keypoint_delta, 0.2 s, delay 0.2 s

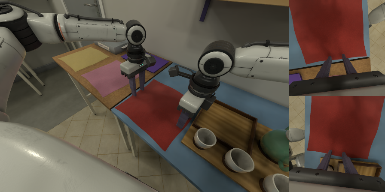R 154 378 218, 0 100 0, 68 0 74, 44. L -31 379 385, 0 100 0, -68 0 -73, 44. Base. Camera 1187, 0 74 68, 100 0 0

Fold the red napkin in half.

R500517500501501499500501500 L499518499501500500500500501 B500500500
